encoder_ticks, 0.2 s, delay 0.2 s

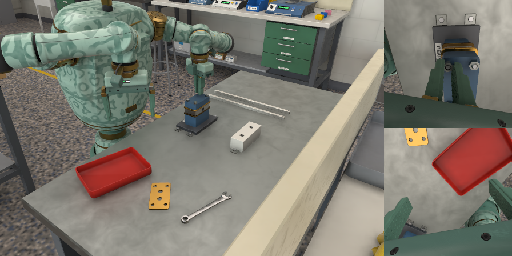R joints 125 52 -103 111 -109 111 -117, 454 -241 214, 1 0 -100, -67 -75 0, 110. L joints 80 41 -64 127 139 -140 -147, 389 159 129, 0 0 -100, 98 -22 0, 12. Torso joints 291. Base. Camera 1074 -732 629, -54 67 -51, 78 63 0
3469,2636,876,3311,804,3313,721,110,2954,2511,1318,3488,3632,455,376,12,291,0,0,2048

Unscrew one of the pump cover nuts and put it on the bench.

3469,2636,876,3310,804,3313,720,110,3061,2540,1197,3487,3563,616,877,0,290,0,0,2048
